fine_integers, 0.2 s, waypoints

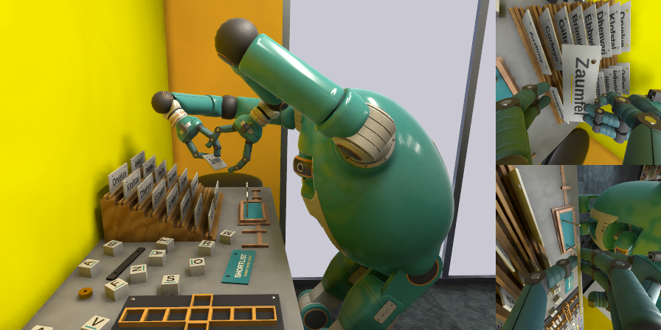R 413 -119 181, -68 29 -68, -70 3 71, 0, tips 0 -8 145, 12 8 147, -12 8 147. L 387 -70 188, 70 -7 -71, 67 -30 68, 84, tips 0 51 145, 12 -50 147, -12 -50 147. Base. Camera 367 946 414, -5 -97 -24, -100 6 -1
41299,-11941,18128,16798,-19723,-10209,0,0,-773,14496,1151,805,14667,-1152,799,14666,38677,-7024,18825,20534,14656,7809,8358,0,5088,14522,1151,-4979,14679,-1152,-4980,14679,0,0,0

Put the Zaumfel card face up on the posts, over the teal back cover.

41300,-11959,18122,16805,-19728,-10206,32,0,327,13996,1152,-295,14167,-1151,-301,14166,38666,-7029,18831,20537,14668,7798,8384,0,5109,14520,1152,-5045,14674,-1151,-5046,14674,-19,-20,0
